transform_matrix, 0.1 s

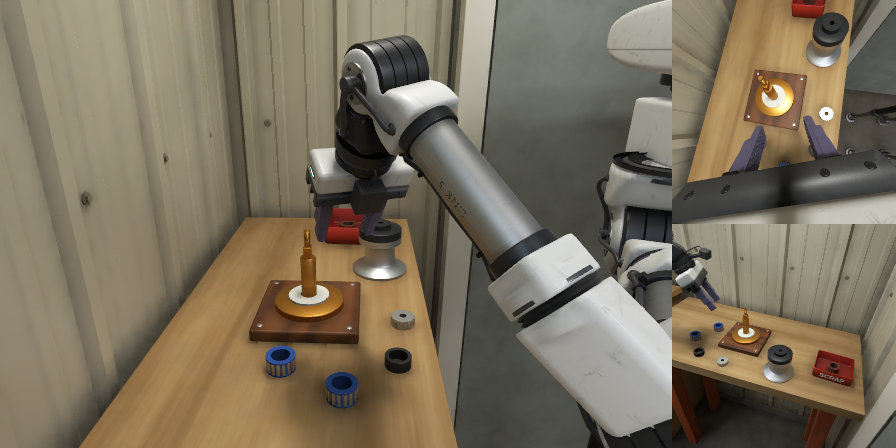R 651 -7 1033, 14 -49 -86, -96 -28 0, 54. Camera 679 551 1249, -3 -93 -35, -100 3 -1
matrix: 0.235 -0.961 0.143 0.651 -0.827 -0.276 -0.491 -0.007 0.511 -0.003 -0.860 1.033; gripper: 0.054

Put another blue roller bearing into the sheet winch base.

matrix: 0.127 -0.988 0.082 0.655 -0.855 -0.152 -0.496 0.047 0.503 -0.007 -0.864 1.039
